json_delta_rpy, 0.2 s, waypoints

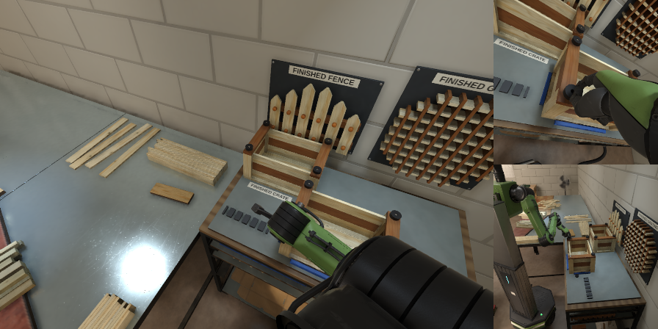R 294 -327 1047, -3 14 -99, 18 -97 -14, 0, tips 33 78 94, 29 110 122, 6 40 64, -10 38 58. Base. Head -35 47. Camera 116 -47 1686, 56 -39 -73, -58 -82 0

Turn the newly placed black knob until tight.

{"arm": {"position": {"x": 3.2, "y": 2.6, "z": 0.9}, "rotation": {"roll": 0.4, "pitch": -0.4, "yaw": 2.0}, "thumb": {"thumb_x": -0.3, "thumb_y": 0.2, "thumb_z": 0.7}, "middle": {"middle_x": 0.0, "middle_y": 0.0, "middle_z": -0.1}, "ring": {"ring_x": 0.3, "ring_y": -0.1, "ring_z": 0.4}}}
